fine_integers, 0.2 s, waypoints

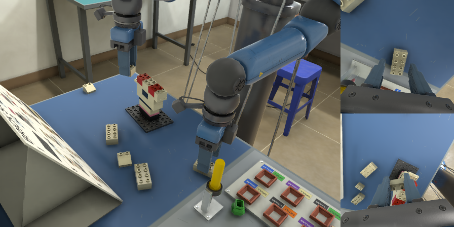R 352 -128 154, 1 0 -100, -89 -45 -1, 30. L 353 187 46, 0 0 -100, -96 -29 0, 52. Base. Camera 785 457 539, -58 -55 -59, -72 69 7
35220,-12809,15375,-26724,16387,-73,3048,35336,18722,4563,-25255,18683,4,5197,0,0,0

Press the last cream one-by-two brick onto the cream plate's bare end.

32627,-13461,16050,-24452,19637,52,44,35322,18722,4573,-25252,18680,0,5197,28,-17,-1
